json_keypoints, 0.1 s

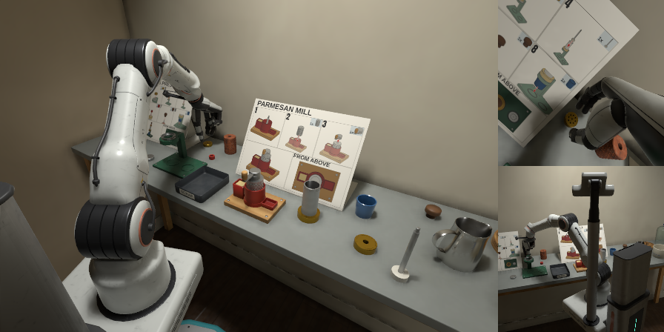R 810 112 885, -3 0 -100, 98 -18 -3, 49, tips 21 31 177, 34 102 178, 9 102 178, -14 57 93, -30 55 84. Base. Camera -266 -343 1388, 84 20 -51, 22 -98 -1
{"arm": {"points": [813.1, 112.0, 1005.0, 775.6, 118.0, 886.0, 843.8, 105.4, 884.1], "thumb": [21.0, 31.2, 177.0], "index": [33.6, 102.0, 178.2], "middle": [8.7, 101.7, 178.3], "ring": [-14.2, 56.9, 93.5], "little": [-30.4, 55.3, 84.3]}, "base": [0.0, 0.0, 0.000]}

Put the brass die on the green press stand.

{"arm": {"points": [822.2, 112.0, 993.8, 786.2, 117.8, 874.2, 855.0, 105.8, 873.3], "thumb": [21.2, 30.7, 177.0], "index": [33.6, 102.1, 178.2], "middle": [8.6, 101.1, 178.2], "ring": [-14.2, 56.7, 94.3], "little": [-29.8, 54.9, 84.7]}}
